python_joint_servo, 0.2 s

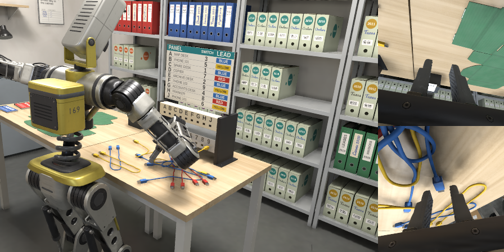R joints 26 38 -40 105 76 -91 -75, 341 -120 38, -25 46 -85, -87 -48 0, 29. L joints 68 100 -78 129 76 -53 24, 379 379 185, 49 -9 -87, 18 98 0, 29. Torso joints 443. Base. Camera -805 -940 647, 84 46 -30, 50 -86 7
right.servo_j([0.448, 0.657, -0.702, 1.829, 1.325, -1.597, -1.306])
right.gripper.move(0.029)
left.servo_j([1.194, 1.754, -1.356, 2.253, 1.318, -0.919, 0.416])
left.gripper.move(0.029)
torso.move(0.443)
base.move(0.000, 0.000, 0.000)

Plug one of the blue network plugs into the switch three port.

right.servo_j([0.429, 0.640, -0.722, 1.813, 1.285, -1.562, -1.301])
